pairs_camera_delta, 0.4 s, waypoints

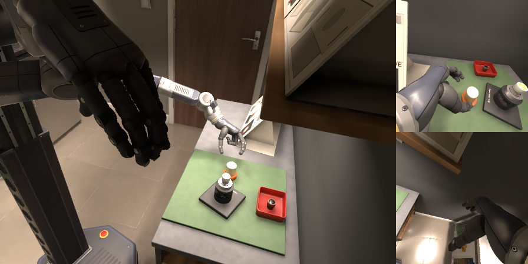R -91 -9 295, -6 81 59, 84 36 -40, 96, tips 15 -12 123, 21 106 124, 4 106 125, -13 107 122, -28 104 102. L 136 78 1031, -3 99 -17, -100 -4 -5, 64, tips 15 -8 124, 24 -87 125, 6 -87 125, -10 -40 66, -21 -39 59. Base. Camera 1592, 6 -81 -59

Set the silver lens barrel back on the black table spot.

R: position x=+0 y=+0 z=+0 | L: position x=-1 y=+61 z=+3 rotation rx=+0.7 ry=+0.0 rz=+0.0 grip=-11 thumb thumb_x=+0 thumb_y=-5 thumb_z=+0 index index_x=+0 index_y=+5 index_z=+0 middle middle_x=+0 middle_y=+5 middle_z=+0 ring ring_x=+0 ring_y=+0 ring_z=+1 little little_x=+0 little_y=+0 little_z=+0 | base forward=+0 left=+0 turn_left=+0.0
